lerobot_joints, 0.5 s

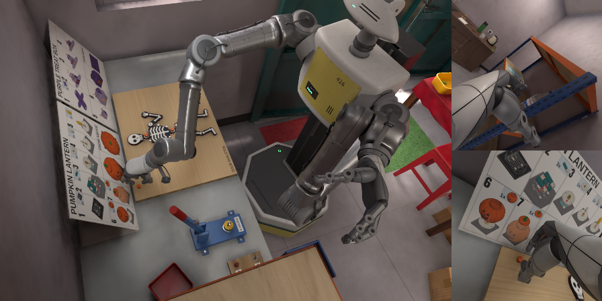R joints 89 27 -110 71 60 -59 108, 826 -97 52, 3 -2 -100, 90 -44 4, 12, tips 16 31 122, 18 71 124, 7 47 81, -11 43 71. L joints 64 18 12 136 -24 -116 91, 555 380 574, 99 -14 -3, -14 -99 8, 104, tips 9 10 133, 25 -112 135, 7 -113 135, -11 -113 131. Torso joints 690. Base. Camera 899 434 1108, -34 -40 -85, -85 51 11
{"right_j1.pos": 89.2, "right_j2.pos": 26.8, "right_j3.pos": -110.0, "right_j4.pos": 70.5, "right_j5.pos": 59.6, "right_j6.pos": -59.2, "right_j7.pos": 107.5, "right_grip.pos": 12, "right_thumb_x.pos": 16.4, "right_thumb_y.pos": 30.6, "right_thumb_z.pos": 122.2, "right_index_x.pos": 17.9, "right_index_y.pos": 70.8, "right_index_z.pos": 124.1, "right_middle_x.pos": 6.9, "right_middle_y.pos": 47.2, "right_middle_z.pos": 80.5, "right_ring_x.pos": -10.7, "right_ring_y.pos": 43.5, "right_ring_z.pos": 71.4, "left_j1.pos": 63.7, "left_j2.pos": 18.4, "left_j3.pos": 11.7, "left_j4.pos": 135.8, "left_j5.pos": -24.5, "left_j6.pos": -115.6, "left_j7.pos": 90.8, "left_grip.pos": 100, "left_thumb_x.pos": 8.8, "left_thumb_y.pos": 9.9, "left_thumb_z.pos": 133.1, "left_index_x.pos": 24.9, "left_index_y.pos": -112.5, "left_index_z.pos": 134.8, "left_middle_x.pos": 6.5, "left_middle_y.pos": -112.5, "left_middle_z.pos": 135.3, "left_ring_x.pos": -11.4, "left_ring_y.pos": -113.2, "left_ring_z.pos": 131.3, "t1.pos": 690.0, "forward.pos": 0.0, "left.pos": 0.0, "turn_left.pos": 0.0}

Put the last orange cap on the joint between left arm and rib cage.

{"right_j1.pos": 88.9, "right_j2.pos": 26.4, "right_j3.pos": -110.1, "right_j4.pos": 69.7, "right_j5.pos": 59.3, "right_j6.pos": -59.1, "right_j7.pos": 107.4, "right_grip.pos": 11, "right_thumb_x.pos": 16.6, "right_thumb_y.pos": 30.5, "right_thumb_z.pos": 122.2, "right_index_x.pos": 17.8, "right_index_y.pos": 70.7, "right_index_z.pos": 124.1, "right_middle_x.pos": 6.9, "right_middle_y.pos": 47.4, "right_middle_z.pos": 80.6, "right_ring_x.pos": -10.7, "right_ring_y.pos": 43.5, "right_ring_z.pos": 71.5, "left_j1.pos": 63.7, "left_j2.pos": 18.4, "left_j3.pos": 11.7, "left_j4.pos": 135.8, "left_j5.pos": -24.5, "left_j6.pos": -115.6, "left_j7.pos": 90.8, "left_grip.pos": 100, "left_thumb_x.pos": 8.8, "left_thumb_y.pos": 9.9, "left_thumb_z.pos": 133.1, "left_index_x.pos": 24.9, "left_index_y.pos": -112.5, "left_index_z.pos": 134.8, "left_middle_x.pos": 6.5, "left_middle_y.pos": -112.5, "left_middle_z.pos": 135.3, "left_ring_x.pos": -11.4, "left_ring_y.pos": -113.2, "left_ring_z.pos": 131.3, "t1.pos": 690.0, "forward.pos": 0.0, "left.pos": 0.0, "turn_left.pos": 0.0}
